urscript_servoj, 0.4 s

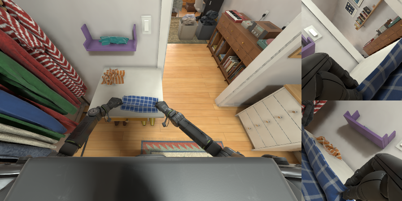R joints 7 25 -43 87 20 -2 4, 490 -41 870, 47 37 -80, 63 49 60, 0, tips 12 38 105, 18 45 106, 4 41 106, -10 38 102, -23 40 92. L joints 3 32 -17 77 122 -29 -98, 518 223 874, 47 -37 -80, -63 49 -60, 0, tips 12 -33 106, 18 -41 105, 4 -39 105, -11 -39 103, -24 -40 92. Torso joints 868. Base. Head 0 57. Camera 123 2 1530, 54 0 -84, 0 -100 0
servoj([0.1265, 0.4426, -0.7557, 1.5163, 0.3575, -0.0301, 0.0633]) # right
rq_move(255) # right
set_thumb([0.012, 0.038, 0.105]) # right
set_index([0.018, 0.045, 0.106]) # right
set_middle([0.004, 0.041, 0.106]) # right
set_ring([-0.010, 0.038, 0.102]) # right
set_little([-0.023, 0.040, 0.092]) # right
servoj([0.0485, 0.5576, -0.3049, 1.3388, 2.1256, -0.5106, -1.7080]) # left
rq_move(255) # left
set_thumb([0.012, -0.033, 0.106]) # left
set_index([0.018, -0.041, 0.105]) # left
set_middle([0.004, -0.039, 0.105]) # left
set_ring([-0.011, -0.039, 0.103]) # left
set_little([-0.024, -0.040, 0.092]) # left
set_torso([0.868])
set_base([0.000, 0.000, 0.0000])
set_head([0.0011, 0.9998])

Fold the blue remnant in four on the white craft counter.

servoj([0.0861, 0.4005, -0.7654, 1.3537, 0.3278, 0.3124, 0.0480]) # right
rq_move(254) # right
set_thumb([0.014, 0.054, 0.099]) # right
set_index([0.017, 0.033, 0.102]) # right
set_middle([0.004, 0.035, 0.104]) # right
set_little([-0.023, 0.039, 0.091]) # right
servoj([0.0144, 0.3688, -0.0838, 1.1483, 2.2710, -0.7650, -2.0637]) # left
set_thumb([0.014, -0.051, 0.099]) # left
set_index([0.017, -0.033, 0.102]) # left
set_middle([0.004, -0.034, 0.103]) # left
set_little([-0.023, -0.040, 0.092]) # left
set_base([0.000, 0.000, 0.0001])
